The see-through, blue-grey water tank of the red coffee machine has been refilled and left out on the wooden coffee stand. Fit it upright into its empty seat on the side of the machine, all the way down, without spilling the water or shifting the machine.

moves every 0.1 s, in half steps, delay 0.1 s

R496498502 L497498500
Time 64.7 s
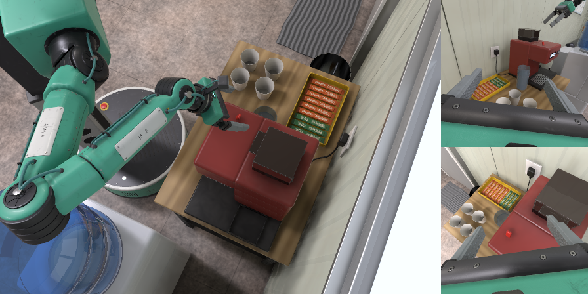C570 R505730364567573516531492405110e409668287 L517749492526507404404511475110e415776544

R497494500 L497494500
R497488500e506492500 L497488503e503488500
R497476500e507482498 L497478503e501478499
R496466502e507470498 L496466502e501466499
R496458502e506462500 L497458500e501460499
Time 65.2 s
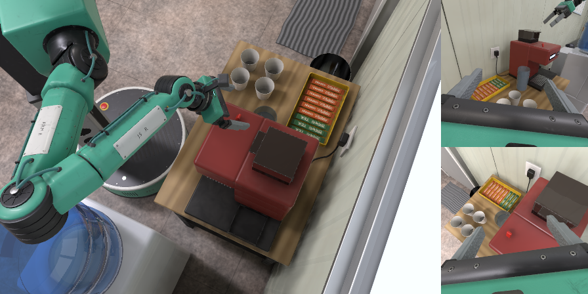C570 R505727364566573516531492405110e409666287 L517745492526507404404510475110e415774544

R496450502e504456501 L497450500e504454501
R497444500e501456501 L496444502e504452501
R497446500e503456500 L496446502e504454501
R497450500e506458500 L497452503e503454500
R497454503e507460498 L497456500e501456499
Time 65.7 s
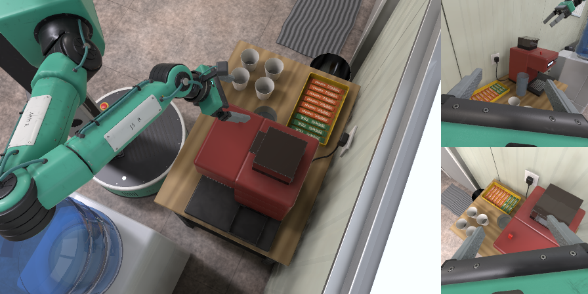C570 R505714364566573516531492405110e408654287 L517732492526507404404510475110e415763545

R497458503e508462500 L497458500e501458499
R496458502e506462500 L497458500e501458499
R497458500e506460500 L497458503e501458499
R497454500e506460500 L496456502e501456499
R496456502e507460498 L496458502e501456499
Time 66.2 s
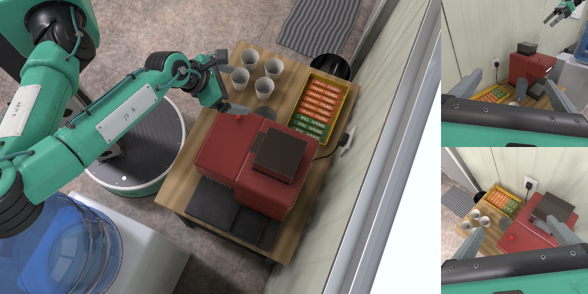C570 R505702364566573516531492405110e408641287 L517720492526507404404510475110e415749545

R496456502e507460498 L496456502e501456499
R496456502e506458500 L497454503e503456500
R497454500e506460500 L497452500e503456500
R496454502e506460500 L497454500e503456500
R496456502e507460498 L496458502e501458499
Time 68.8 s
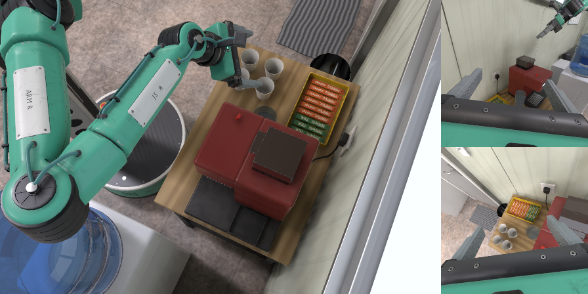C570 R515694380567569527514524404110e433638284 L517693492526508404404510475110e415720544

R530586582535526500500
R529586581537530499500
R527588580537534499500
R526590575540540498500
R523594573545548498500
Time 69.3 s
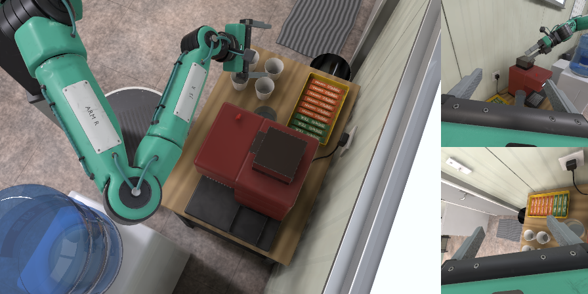C570 R524718400574560531490555417110e452678296 L517692492526507404404510475110e415720545

R519594564549556497500
R513592550552564497500e472660607
R510586534554570498500
R505580518555570496500
R500576503555570496500
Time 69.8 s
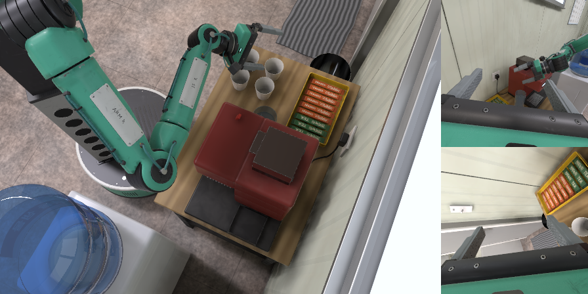C570 R529744415587548512459583463110e449719322 L517692492526507404404510475110e415721545

R495570490555570496500
R494564483555570494500
R489562479555570491500e440558592
R486562476556570489500e445546588
R483560474556570486500e449538584
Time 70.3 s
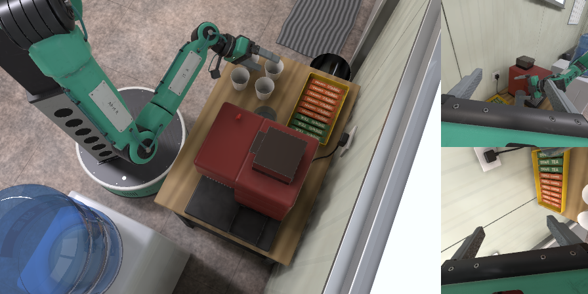C570 R527763414586546479463586534110e431741347 L517692492526507404404510475110e415720545

R481558474555568485500e452530584
R479556475553568481500e457524582
R478554477553568478500e462518579
R475554480553568475500e468514576
R474552484553566472500
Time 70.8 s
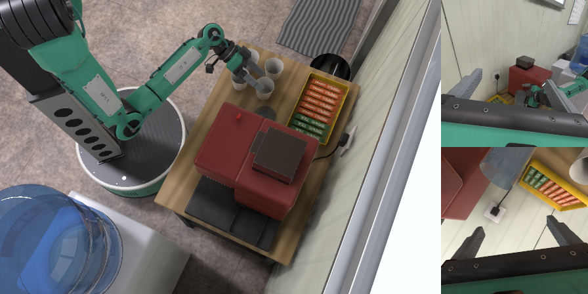C570 R522779408572550452513558580110e418749368 L517692492526507404404510475110e415720544

R475548488550562473500
R476544491544558473500
R480536495536550476500
R483528498530542479500
R487520499523530484500
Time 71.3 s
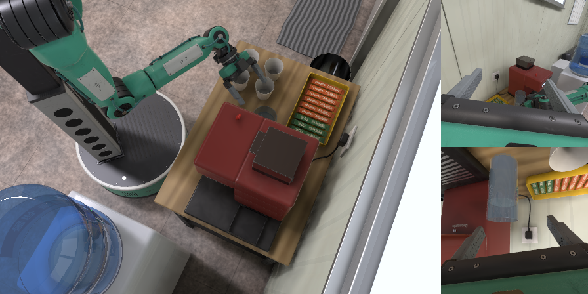C570 R516792405555557439566515573110e411750384 L517692492526507404404510475110e415720544

R490514499515522490500
R494506497508512494500
hold
hold
hold
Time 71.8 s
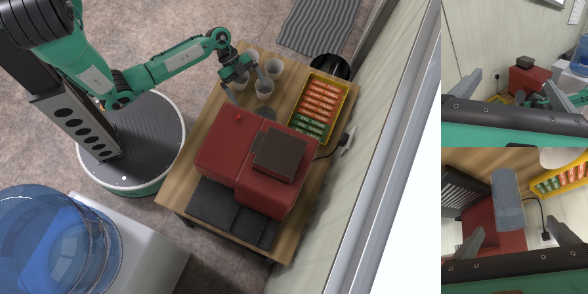C570 R514795405549560437579500561110e410750389 L517692492526507404404510475110e415720544

hold
hold
R499496499
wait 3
R502506489
R507512474
R515520457e517500472
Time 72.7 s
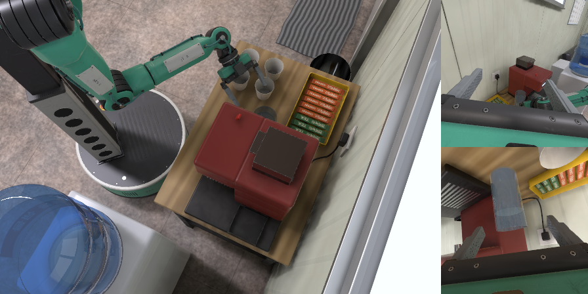C570 R514795404549560437579500562110e410750389 L517692493526507404404510475110e415720544

R522528444
R530530438 L498498496
R532528439
R531520449
R525514458
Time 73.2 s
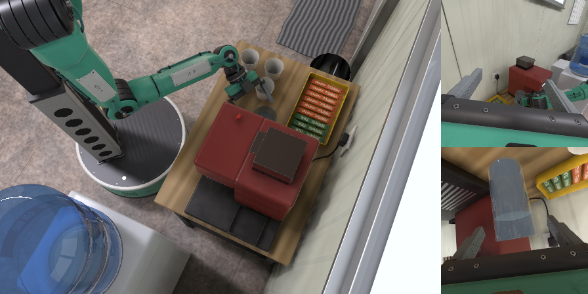C570 R521802391549560437579500561110e414750381 L517692492526507404404510475110e415720544

R519510471
R513506480
R507502490
hold
hold
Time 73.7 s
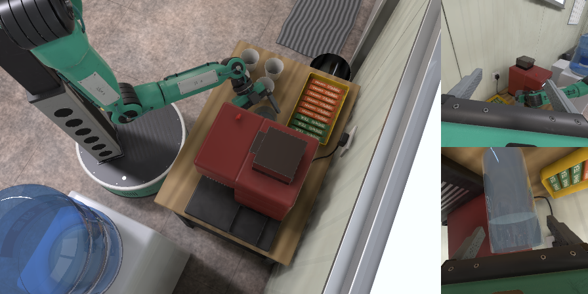C570 R525805383549560437579500561110e418750378 L517692492526507404404510475110e415720544

R497498500500500500460
R497498500500500500460
R497498500500500500460
R497498500500500500490
R497496500500500500490
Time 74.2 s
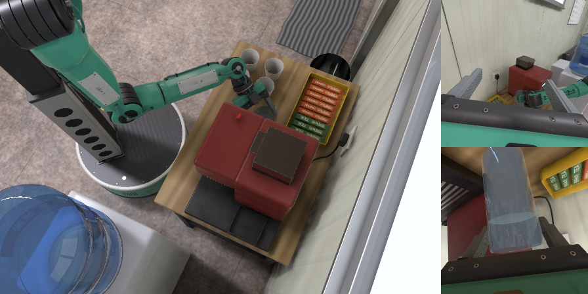C570 R525805384549560437579500562083e418750378 L517692492526507404404510475110e415720544

R497488500500500500490
R497478500
R497464503
R493458507
R489460512
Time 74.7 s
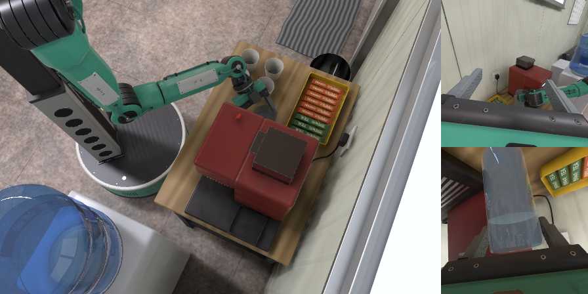C570 R525802384549561437579501562083e417750378 L517692492526507404404510475110e415720544

R488470510
R490482505
hold
hold
hold
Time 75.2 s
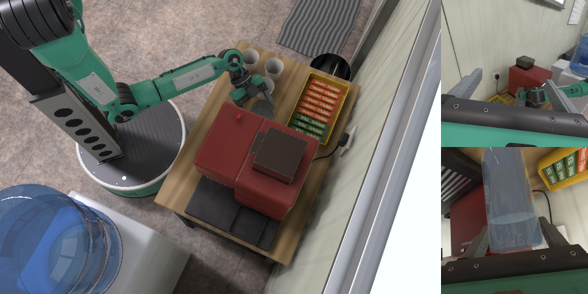C570 R524796386549561437579500562083e415750379 L517692492526507404404510475110e415720544

R486492509
R472488518
R452482532500498500500e470504503
R435478541
R420478548499496499500
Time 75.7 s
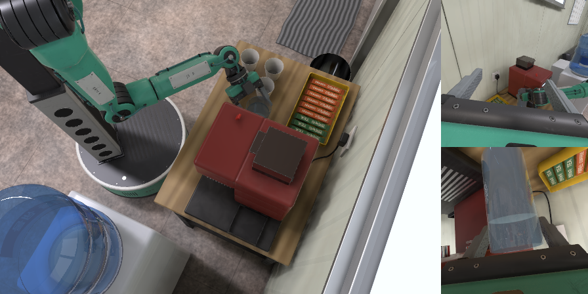C570 R519795389549561437578500562083e411750379 L517692492526507404404510475110e415720544

R411480549
R408486543
R409490536500498500500
R414494513e439492487
R420496489
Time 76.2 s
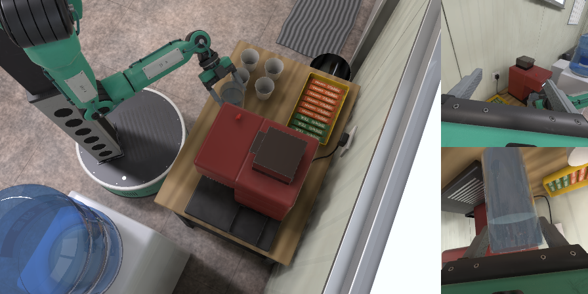C570 R495791402551560439577500564083e390750381 L517692492526507404404510475110e415720544

R425498458
R430498435
R437498418500498500500
R445498409e446476420
R451498406e453472418
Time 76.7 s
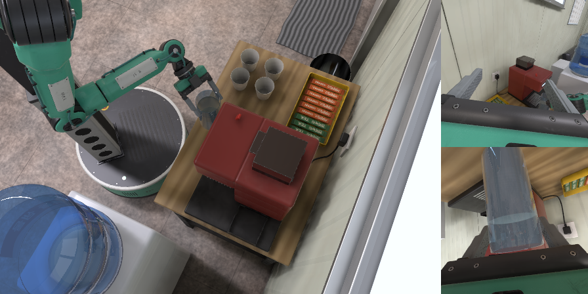C570 R478791390551561439576500565083e375746369 L517692492526507404404510475110e415720544

R455496404499500499500
R457496405
R454496406499498499500
R455498407
R455498404497498500500e464448424
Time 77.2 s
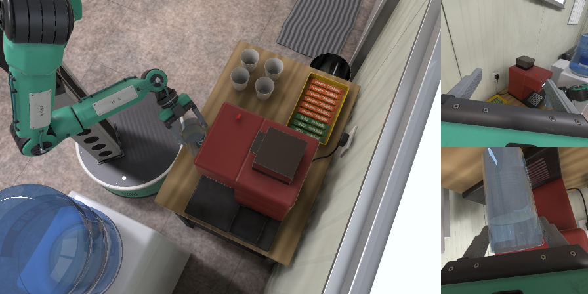C570 R466791365552561440575500566083e362736349 L517692492526507404404510475110e415720544

R458496404497498500500
R458498404500496500500
R458498407500496500500
R458496407497494500500e475432433
R461496410497494500500e482432434
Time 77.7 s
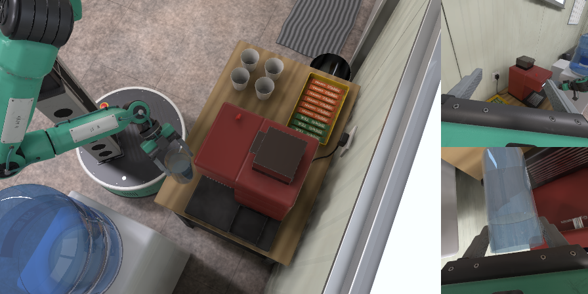C570 R454791337554561442573500568083e350717326 L517692492526507404404510475110e415720544

R464496415499494499500
R469496430500494500500
R474496443
R480496460497496500500
R486496474
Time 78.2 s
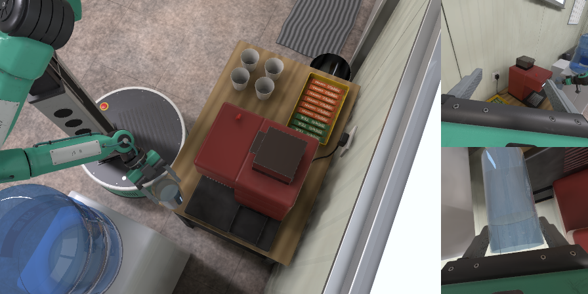C570 R447791319557561445569500572083e347705316 L517692492526507404404510475110e415720544

R491496489e502488489
Re505492488
R497496500501500499500
hold
R496494502
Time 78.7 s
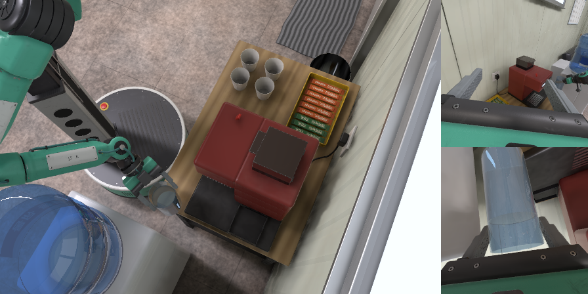C570 R445791315558561446568500573083e347701313 L517692492526507404404510475110e415720544

hold
R500496500e497504506
R510496495e496512513
R522496488e495520520
R535496480e497530530
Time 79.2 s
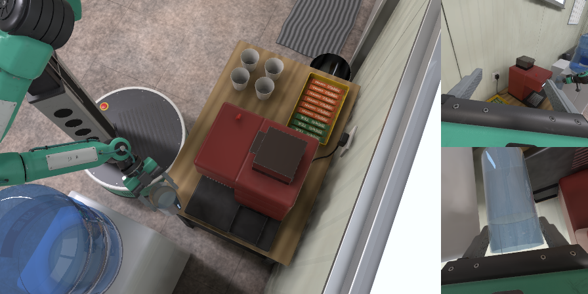C570 R446791314558561446568500573083e347702315 L517692492526507404404510475110e415720544

R543496474e497542541
R548494471499500499500e498550552
R551492468e501558561
R552490467e505562568
R552488467499498499500e513564572
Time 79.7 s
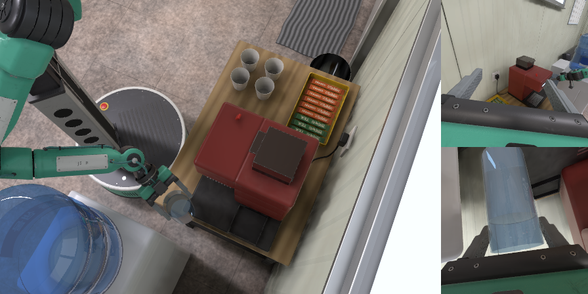C570 R458791307558561445569500573083e346713326 L517692492526507404404510475110e415720544

R550488467499496499500e520562573
R545486469499494499500e525560573
R543486471499492499500e531558570
R540486474499492499500e536552564
R536486476499492499500e541548559
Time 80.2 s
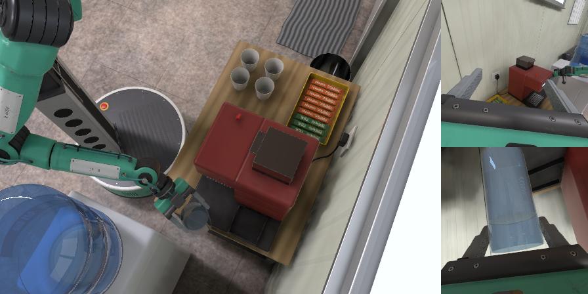C570 R471790298560561448566500575083e352729343 L517692492526507404404510475110e415720544

R532486478499490499500e542542555
R527486479499490499500e543538551
R523486481497490500500e543534548
R518488484497490500500e543532548
R512490487499490499500e543528548
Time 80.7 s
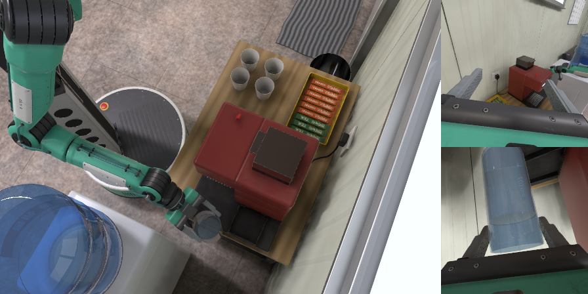C570 R480788292564561453559500581083e362739357 L517692492526507404404510475110e415720544

R510492490499492499500e543526548
R507492490499494499500e544524546
R504496493499494499500e543520545
R500496494e540516542
R497496497499498499500e535514538
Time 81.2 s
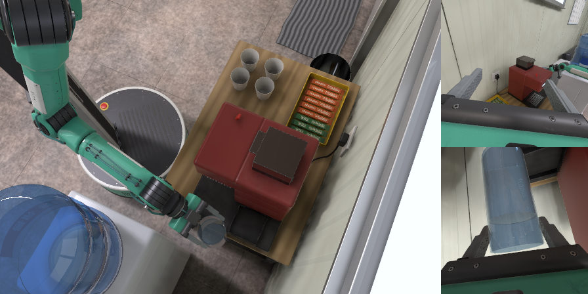C570 R483788289568561458553500585083e373745368 L517692492526507404404510475110e415720544

R496496499e531512531
R496496499e525508526
R497496500e516504515
Re509502505
R496496502499498499500
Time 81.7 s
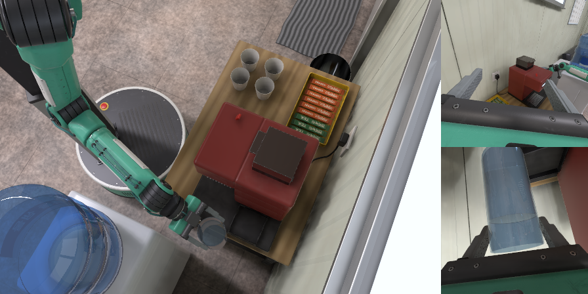C570 R483789288568560458552500585083e380748375 L517692492526507404404510475110e415720544

hold
hold
hold
hold
hold
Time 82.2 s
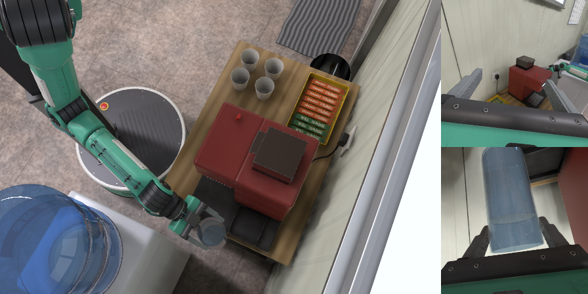C570 R483789288568560459552500586083e379748375 L517692492526507404404510475110e415720544

R497492503
hold
R497494503
hold
hold
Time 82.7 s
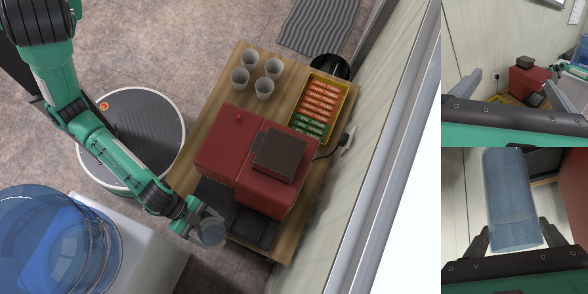C570 R483789288568560459552500586083e379748375 L517692492526507404404510475110e415720544

R509498505500494500500
R522500509500486500500
R536502511500478500500e501494446
R543506512500472500500e502492431
R550506516499468499500e506490423
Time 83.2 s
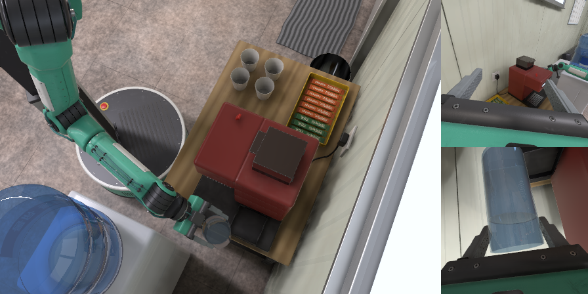C570 R489790290573560467541500591083e379746365 L517692492526507404404510475110e415720544

R553506519499468499500
R558502523499470499500
R559502525499470501500
R553502525499474501500
R546500521499480499500
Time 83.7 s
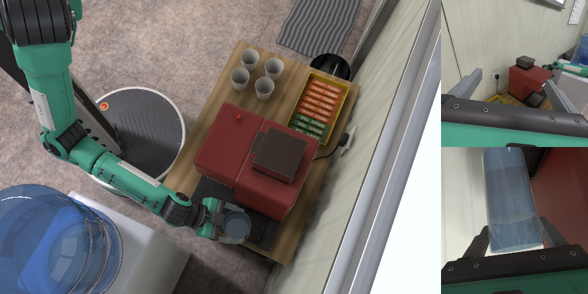C570 R503793294579560487517500599083e382744349 L517692492526507404404510475110e415720544

R532498516499486499500
R519494512500492500500
R507494507500496500500
hold
hold
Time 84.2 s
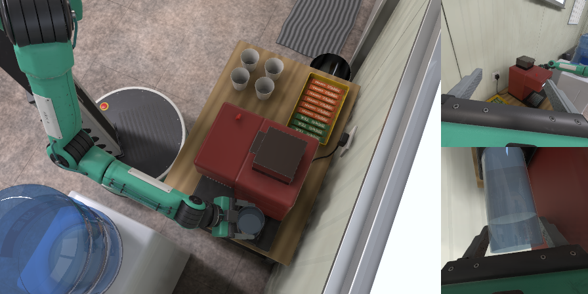C570 R512794298579561496506499600083e388742342 L517692492526507404404510475110e415720544

hold
R496494504
R495496506
R492500506
R493504505
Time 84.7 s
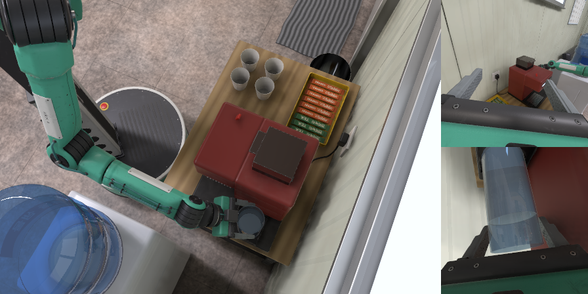C570 R512794298580560496506500600083e388742342 L517692492526507404404510475110e415720544

R494506503
R497506500
R497506500
R499506501
R497504503e509504508
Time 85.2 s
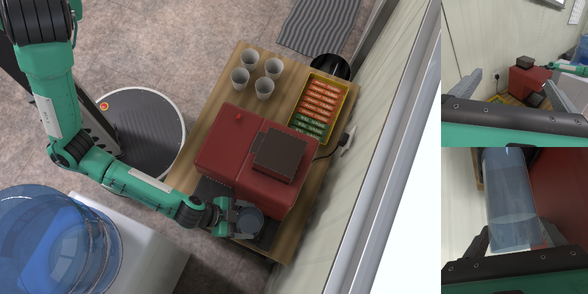C570 R511797298580560496505500600083e388743342 L517692492526507404404510475110e415720544

R496504502
R496506502
R496506502
R496506502
R496494502
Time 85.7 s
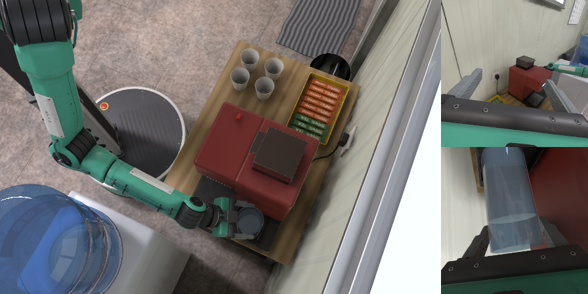C570 R511799298580560496506500600083e389743343 L517692492526507404404510475110e415720544

hold
hold
hold
hold
hold
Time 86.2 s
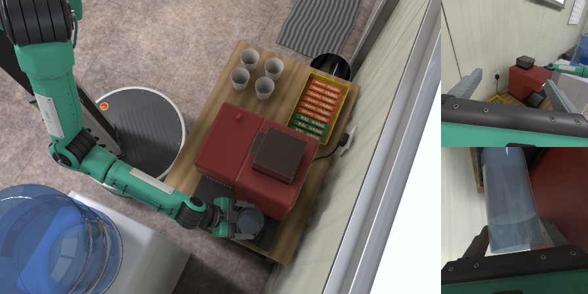C570 R511799298580560496505500600083e389743343 L517692492526507404404510475110e415720544

R496496502500500500510
R496496502500500500505
R493498502
R485492502
R473482502
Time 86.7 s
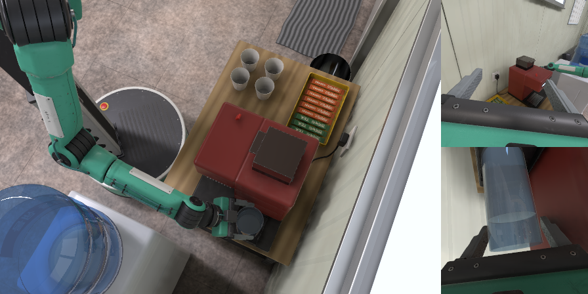C570 R511799298579561496505500600088e389743343 L517692492526507404404510475110e415720544

R455470505
R439456507
R428440513
R427430520500500500522
R437430521e436484522
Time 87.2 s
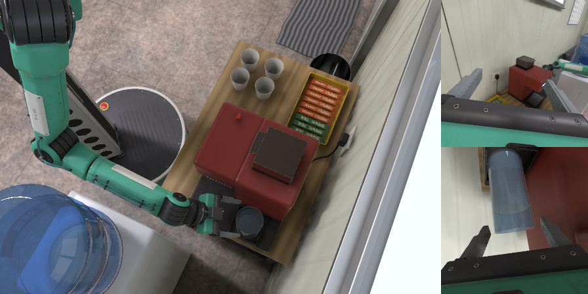C570 R499790300579561496506500600088e375740345 L517692492526507404404510475110e415720544

R451440520e451488520
R465456517e465490514
R478470512501498499500e478494507
Re490496502
R496494502
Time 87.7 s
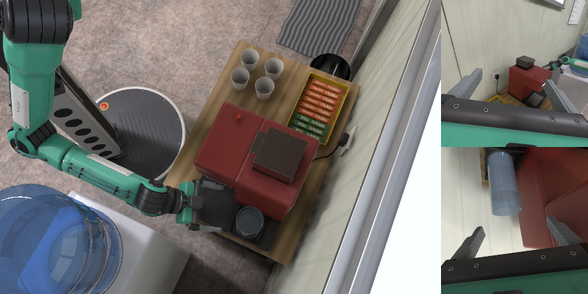C570 R488776304579561496506500600110e363737349 L517692492526507404404510475110e415720544

hold
hold
hold
hold
hold
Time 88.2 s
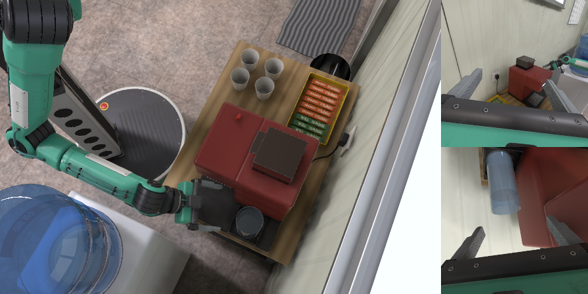C570 R487775304580560496505499600110e362737349 L517692492526507404404510475110e415720544

hold
hold
hold
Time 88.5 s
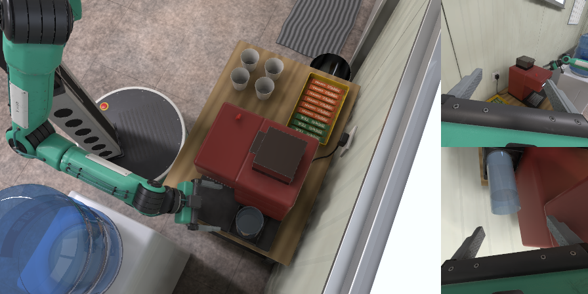C570 R487775304580560496505499600110e362737349 L517692492526507404404510475110e415720544

hold
hold
hold
hold
hold
hold
R497498500
done
